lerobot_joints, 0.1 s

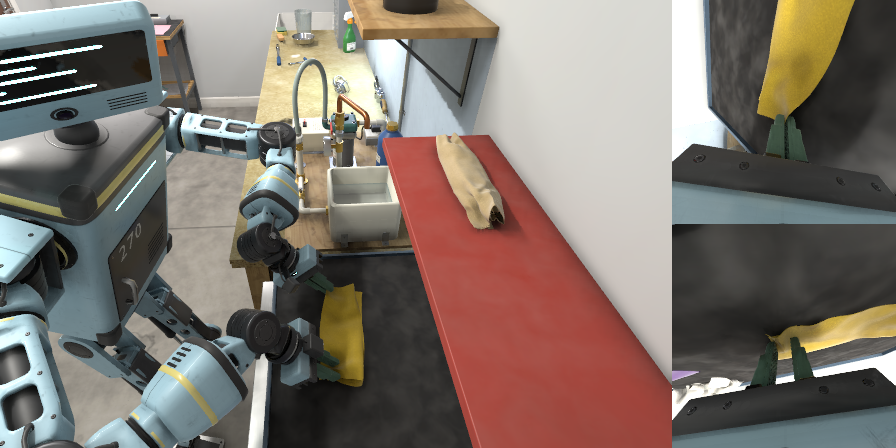R joints 85 53 -81 114 -136 63 60, 552 -223 18, 63 13 -77, -16 99 3, 19. L joints 100 6 -99 97 42 -90 14, 519 -26 25, 66 10 -75, -74 -11 -67, 2. Torso joints 484. Base. Camera 590 -599 746, -6 74 -67, 100 9 0
{"right_j1.pos": 85.5, "right_j2.pos": 53.1, "right_j3.pos": -81.3, "right_j4.pos": 113.9, "right_j5.pos": -136.4, "right_j6.pos": 63.4, "right_j7.pos": 60.3, "right_grip.pos": 18, "left_j1.pos": 99.9, "left_j2.pos": 6.1, "left_j3.pos": -98.8, "left_j4.pos": 97.2, "left_j5.pos": 42.5, "left_j6.pos": -90.3, "left_j7.pos": 13.8, "left_grip.pos": 2, "t1.pos": 484.3, "forward.pos": 0.0, "left.pos": 0.0, "turn_left.pos": 0.0}

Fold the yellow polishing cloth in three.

{"right_j1.pos": 85.3, "right_j2.pos": 53.1, "right_j3.pos": -81.3, "right_j4.pos": 113.6, "right_j5.pos": -136.3, "right_j6.pos": 63.1, "right_j7.pos": 60.1, "right_grip.pos": 18, "left_j1.pos": 99.9, "left_j2.pos": 6.1, "left_j3.pos": -98.7, "left_j4.pos": 97.1, "left_j5.pos": 42.5, "left_j6.pos": -90.3, "left_j7.pos": 13.7, "left_grip.pos": 0, "t1.pos": 484.1, "forward.pos": 0.0, "left.pos": 0.0, "turn_left.pos": 0.0}
